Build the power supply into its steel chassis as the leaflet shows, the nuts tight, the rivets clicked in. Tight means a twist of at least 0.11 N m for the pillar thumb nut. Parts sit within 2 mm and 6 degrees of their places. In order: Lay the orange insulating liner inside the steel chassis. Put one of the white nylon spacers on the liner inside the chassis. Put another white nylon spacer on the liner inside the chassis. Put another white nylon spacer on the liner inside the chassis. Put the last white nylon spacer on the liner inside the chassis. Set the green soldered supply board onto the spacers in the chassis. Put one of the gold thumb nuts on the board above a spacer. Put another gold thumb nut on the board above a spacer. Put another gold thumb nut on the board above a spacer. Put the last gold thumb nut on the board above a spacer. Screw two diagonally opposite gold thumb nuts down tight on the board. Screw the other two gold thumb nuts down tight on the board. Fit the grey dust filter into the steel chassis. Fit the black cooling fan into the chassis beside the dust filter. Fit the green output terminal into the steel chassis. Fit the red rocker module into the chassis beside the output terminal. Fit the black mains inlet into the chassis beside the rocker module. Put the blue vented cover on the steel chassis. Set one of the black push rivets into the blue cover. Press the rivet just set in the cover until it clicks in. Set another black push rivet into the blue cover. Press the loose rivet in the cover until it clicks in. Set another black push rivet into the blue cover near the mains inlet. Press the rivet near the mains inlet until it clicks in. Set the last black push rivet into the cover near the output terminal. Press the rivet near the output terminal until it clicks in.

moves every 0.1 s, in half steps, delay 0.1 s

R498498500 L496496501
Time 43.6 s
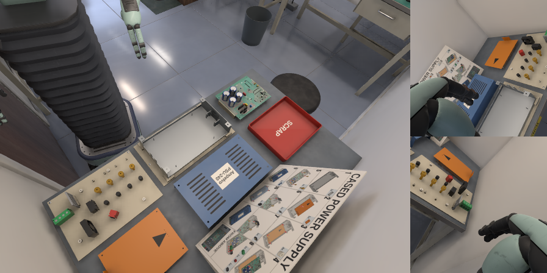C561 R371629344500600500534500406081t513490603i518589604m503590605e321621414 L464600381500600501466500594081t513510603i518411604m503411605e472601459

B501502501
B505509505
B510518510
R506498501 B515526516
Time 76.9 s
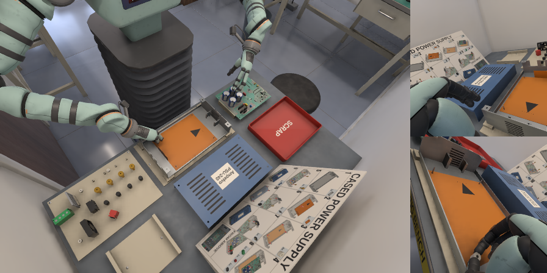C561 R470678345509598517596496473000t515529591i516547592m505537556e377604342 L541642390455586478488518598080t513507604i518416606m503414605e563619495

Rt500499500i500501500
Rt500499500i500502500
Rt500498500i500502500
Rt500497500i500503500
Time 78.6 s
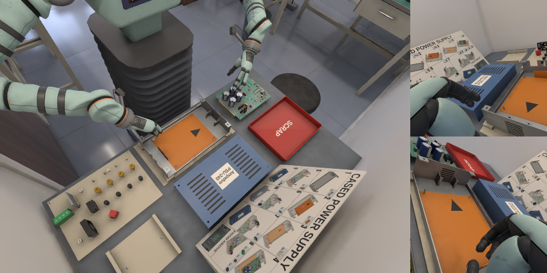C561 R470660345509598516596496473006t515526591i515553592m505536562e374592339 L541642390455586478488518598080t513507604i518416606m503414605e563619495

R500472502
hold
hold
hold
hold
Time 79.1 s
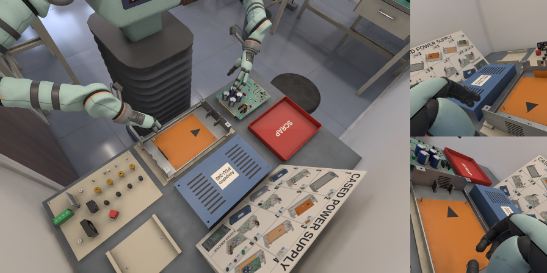C561 R470656345509598517596496473006t515526591i515553592m505536562e374590338 L541642390455586478488518598080t513507604i518416606m503414605e563619495

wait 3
R468498474495506503500t500497500i500503500
R438498447489512506500
R427496439485512507500
R427496439485512507500
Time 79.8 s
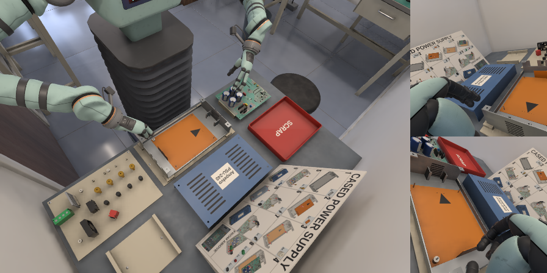C561 R461656338507599511595497468010t515524591i515556592m505536562e370584340 L541642390455586478488518598080t513507604i518416606m503414605e563619495

R426498437485514507500
R428498439485514507500
R430498439487514507500
R428498439487512507500
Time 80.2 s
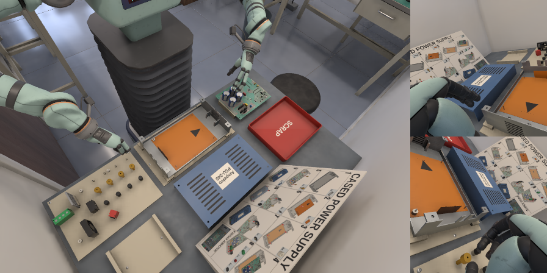C561 R443657321502600499591498458011t515523591i515556592m505536562e363570345 L541642390455586478488518598080t513507604i518416606m503414605e563619495

R427498439485512507500
R428496439485514507500
R430496439485514507500
R431500441485514507500
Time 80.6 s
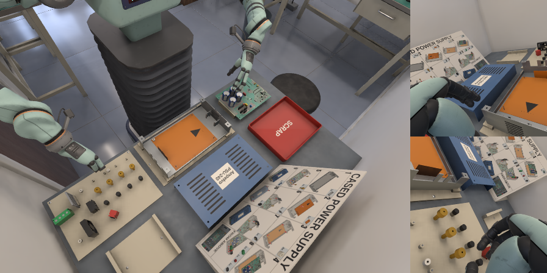C561 R429656309497599490587498450011t515523591i515556592m505536562e361564347 L541642390455586478488518598080t513507604i518416606m503414605e563619495

R436512446487512507500
R448524455487510507500
R468540472
R485552489
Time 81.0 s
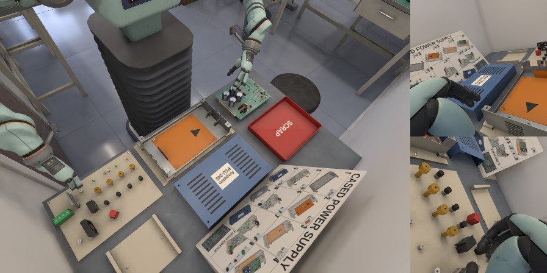C561 R415661298491598482582497444011t515523591i515556592m505536562e359565349 L541642390455586478488518598080t513507604i518416606m503414605e563619495

R496552499498502500500
R501544504
R501524504
R500504502
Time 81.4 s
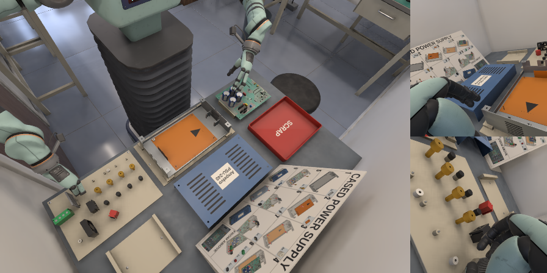C561 R414672297491598481582497443011t515523591i515556592m505536562e358579350 L541642390455586478488518598080t513507604i518416606m503414605e563619495

hold
hold
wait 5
R501514504
R501532504
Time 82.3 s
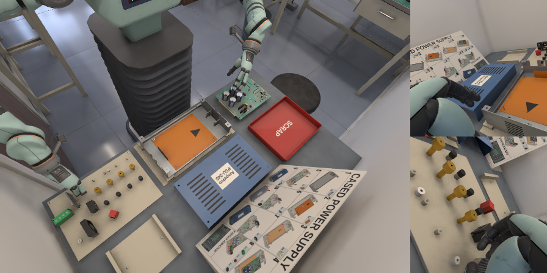C561 R414672297491598481582497443011t515523591i515556592m505536562e358579350 L541642390455586478488518598080t513507604i518416606m503414605e563619495

R500534502
R500526502
R500512502
R498502502
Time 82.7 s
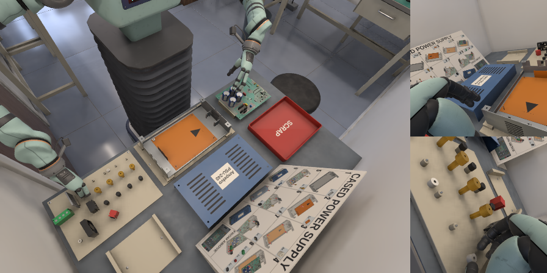C561 R415680297491598481582497443011t515523591i515556592m505536562e359586351 L541642390455586478488518598080t513507604i518416606m503414605e563619495

hold
hold
R500496502t500503500i500497500
R500498500t500505500i500494500
hold
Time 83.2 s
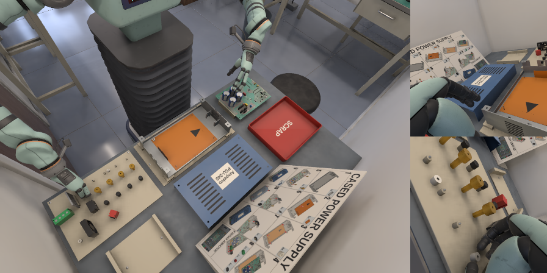C561 R415681297491598481582497443009t515524591i515555592m505536562e359587351 L541642390455586478488518598080t513507604i518416606m503414605e563619495

Ri501494500
Ri501494500
Rt500501500i501495500
Rt500498500i500499500
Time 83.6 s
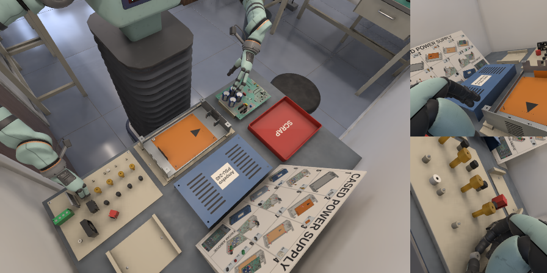C561 R415681297491598481582497443002t515528591i515548592m505536562e359587351 L541642390455586478488518598080t513507604i518416606m503414605e563619495

Rt500500499i500498499m500500499
Rt500501498i500498498m500500497
R498494502t500504498i500496498
R500468502m500500497
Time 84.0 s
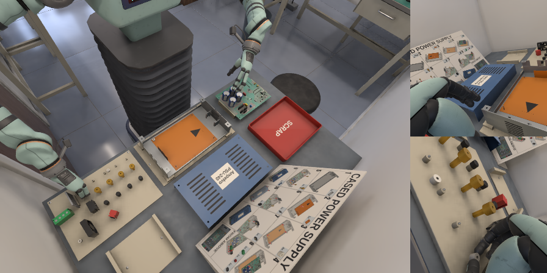C561 R415681297491598481582497443002t515527590i516547591m505536561e359587351 L541642390455586478488518598080t513507604i518416606m503414605e563619495

R500440502t500502500i500498500m500500497
R501430504
R505432505500498500500
R524438509500490500500t501503499i501497499
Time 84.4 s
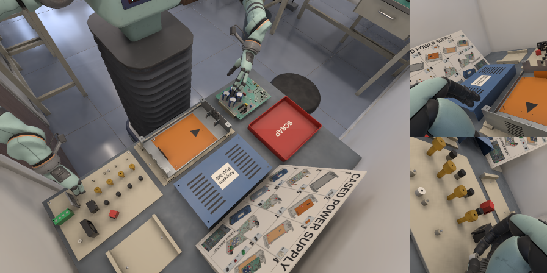C561 R415671297491598481582497443001t514528590i515546592m505537558e358577350 L541642390455586478488518598080t513507604i518416606m503414605e563619495

R548448517502482500500
R572468522502474500500
R587486527500468500500
R594494530500464500500
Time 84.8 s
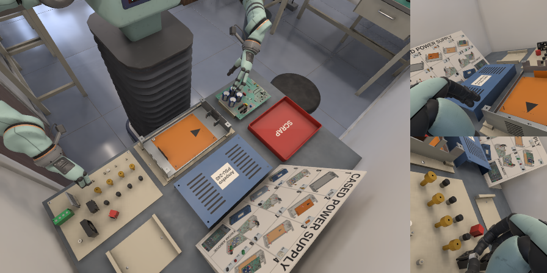C561 R425661300493598480589497454001t515528590i516546592m505536557e361568346 L541642390455586478488518598080t513507604i518416606m503414605e563619495

R596496532500464500500
R596496530500466498500
R594496532500466498500
R594496532500466500500
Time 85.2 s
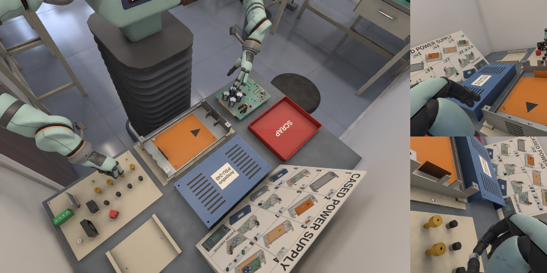C561 R446660306499598479598497479001t515528590i516546592m505536557e370573339 L541642390455586478488518598080t513507604i518416606m503414605e563619495

R596496530500466500500
R596496530502464500500e577506458
R594496530500464500500e580502461
R596494530500466498500
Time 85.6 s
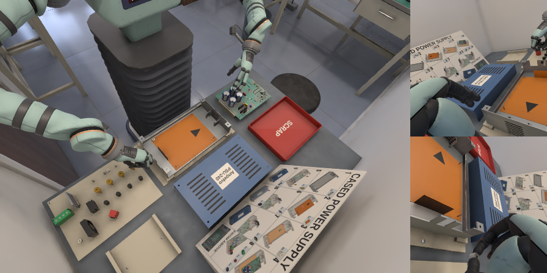C561 R470660312505598480600497509001t515528590i516546592m505536557e388577328 L541642390455586478488518598080t513507604i518416606m503414605e563619495

R592498530500468500500
R575510526500472500500
R555526519500478498500
R531538510500488498500
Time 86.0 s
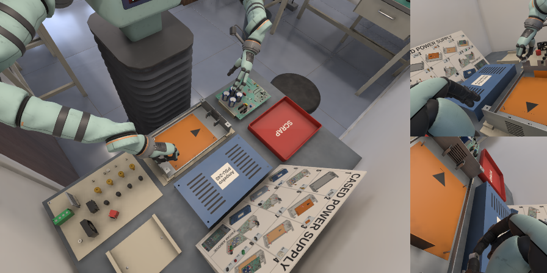C561 R489663318509598481595497531001t515528590i516546592m505536557e404582324 L541642390455586478488518598080t513507604i518416606m503414605e563619495

R511546504
R500546502
R498540502
R498524502
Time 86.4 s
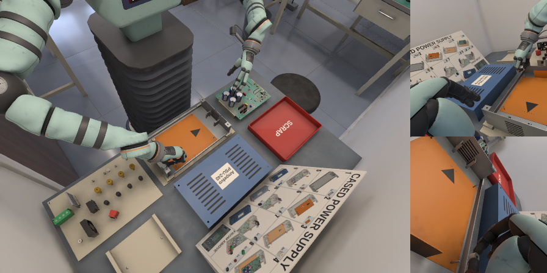C561 R492673319510598482594496534001t515528590i516546592m505536557e407589325 L541642390455586478488518598080t513507604i518416606m503414605e563619495

hold
hold
hold
R498498500501500496500
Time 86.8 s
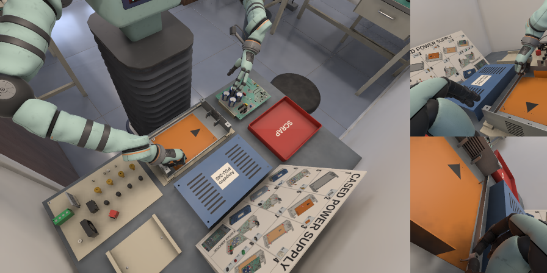C561 R492675319510598482594496534001t515528590i516546592m505536557e408590325 L541642390455586478488518598080t513507604i518416606m503414605e563619495

R498498500500500492500
R500498500500500490500
R498500500500500490500
R498502500500500492500
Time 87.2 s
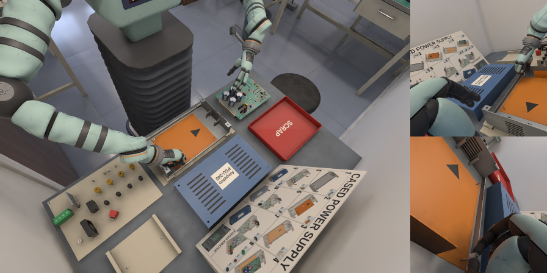C561 R492676318516597482593491534001t515528590i516546592m505536557e406593326 L541642390455586478488518598080t513507604i518416606m503414605e563619495

R500504502
R500502502500500500500
hold
R498498502
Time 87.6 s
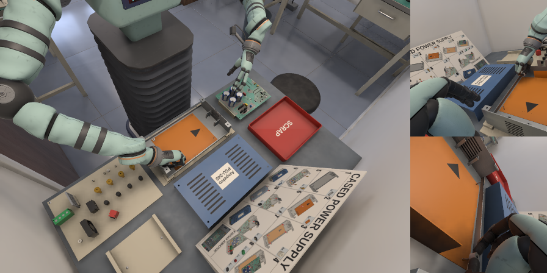C561 R492677318518597483593489534001t515528590i516546592m505536557e404595327 L541642390455586478488518598080t513507604i518416606m503414605e563619495

hold
hold
hold
R500502502
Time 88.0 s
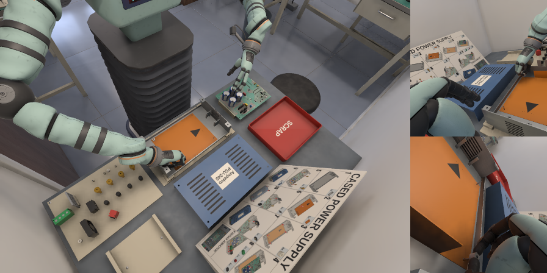C561 R492677318518597482593489534001t515528590i516546592m505536557e404595327 L541642390455586478488518598080t513507604i518416606m503414605e563619495

R500508502
R498510502498500500500
R498510502
hold
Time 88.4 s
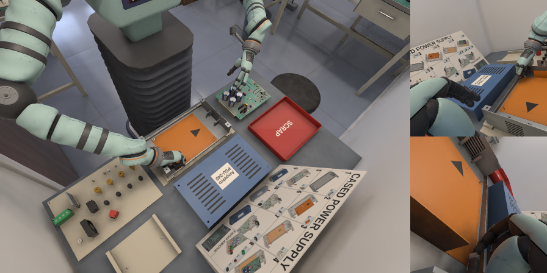C561 R492679318518597482593489534001t515528590i516546592m505536557e405597328 L541642390455586478488518598080t513507604i518416606m503414605e563619495

hold
hold
Rt500501500i500498499
Rt500499500i500499500
Ri500501500
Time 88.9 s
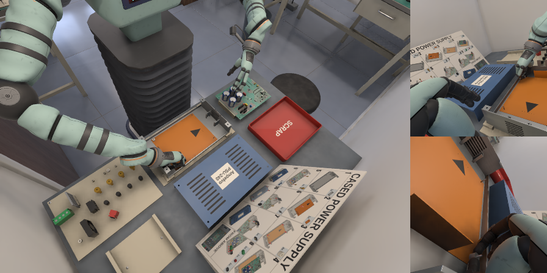C561 R492680318518597482593489534001t515528590i516546592m505536557e405597328 L541642390455586478488518598080t513507604i518416606m503414605e563619495

Rt500498500i500502500
Rt500498500i500503500
Rt500497500i500503500
Ri500505500m500500501
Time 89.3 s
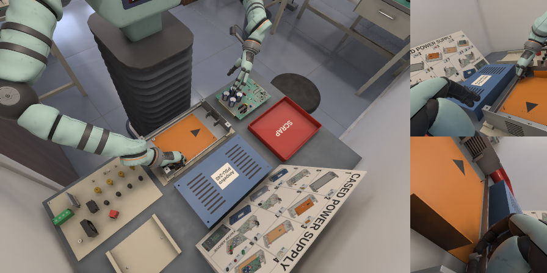C561 R492680318518597482593489534004t515525590i516549593m505536557e405597328 L541642390455586478488518598080t513507604i518416606m503414605e563619495

Rt499500500i499504499m500500503
Rt500502500m500500504
hold
R498478502m500500502
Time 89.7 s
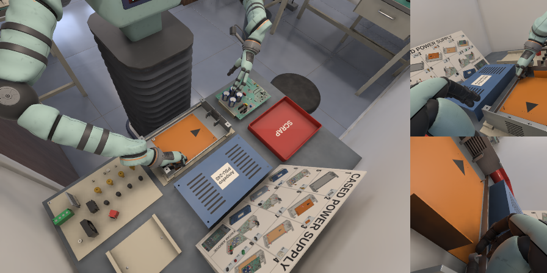C561 R492680318518597482593489534007t515525590i515553592m505536560e405597328 L541642390455586478488518598080t513507604i518416606m503414605e563619495

R498446502e497452484
R500424502m500500501e494436481
R500418502e489438486
R499424504e488446490
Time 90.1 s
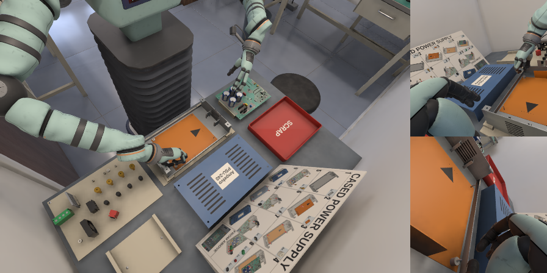C561 R492668318518597481593489534006t515526590i515553592m505536562e403585324 L541642390455586478488518598080t513507604i518416606m503414605e563619495

R499436504t499500500
R500456502
R500478502
hold
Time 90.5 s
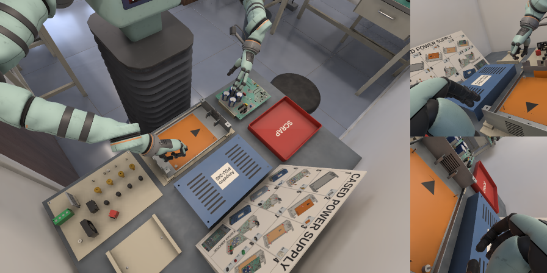C561 R492657318518597481593489534006t515526590i515553592m505536562e401579324 L541642390455586478488518598080t513507604i518416606m503414605e563619495

hold
hold
hold
R466498474500516500500t500497500i499503500
R432498444500532502500
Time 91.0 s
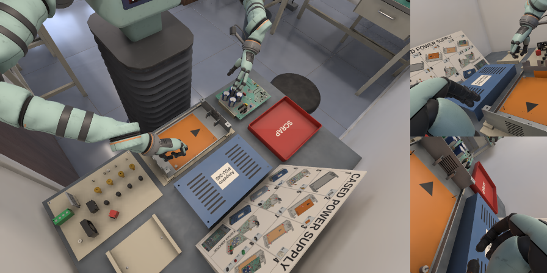C561 R491656317518597481594489533006t514526590i515553592m505536562e401579324 L541642390455586478488518598080t513507604i518416606m503414605e563619495

R420496437502536502500
R421496434500536502500
R421498434501538504500
R423498434501538504500
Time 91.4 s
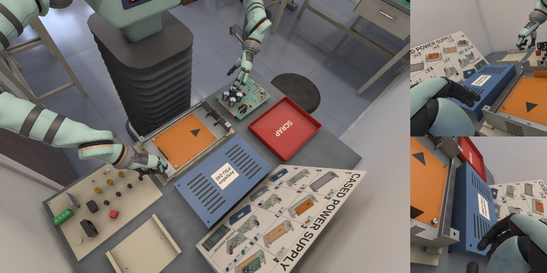C561 R474656303510597479599491506010t514523590i514556592m505536562e391574327 L541642390455586478488518598080t513507604i518416606m503414605e563619495

R423496434500536502500
R423496434500536502500
R423496434500538502500
R421498434500538502500
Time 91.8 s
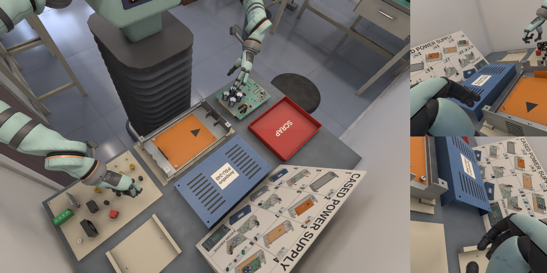C561 R457656288503598478597492477010t514523590i514556592m505536562e382571330 L541642390455586478488518598080t513507604i518416606m503414605e563619495

R421496434501536504500
R423496434501536504500
R423496432500538502500
R423498434500538502500
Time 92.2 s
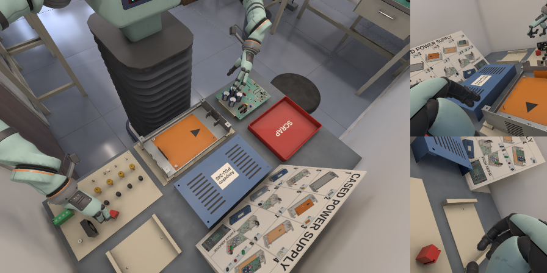C561 R437656271494598480585495447010t514523590i514556592m505536562e378570333 L541642390455586478488518598080t513507604i518416606m503414605e563619495

R428506439501536504500
R438520447501532504500
R460538465498520502500e520528490
R482554483e526538489
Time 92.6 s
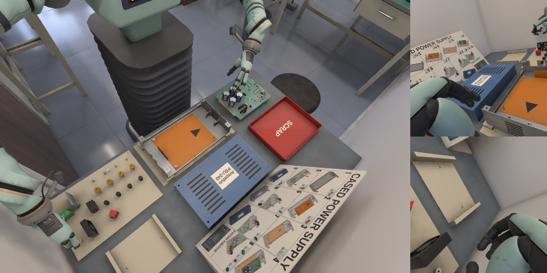C561 R424660261488598483572497430010t514523590i514556592m505536562e379573332 L541642390455586478488518598080t513507604i518416606m503414605e563619495

R495556495
R498548500
R500526502
R500506502
